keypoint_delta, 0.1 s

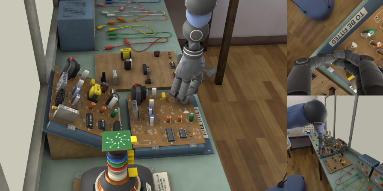R 166 791 949, 0 100 0, -67 0 -74, 0, tips 0 -11 157, 15 5 158, -15 7 158. Base. Camera 1591, 2 64 77, 100 -3 0

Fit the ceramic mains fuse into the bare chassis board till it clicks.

R500500501504500504496500495t500493501i500508501m500507500 B500500500
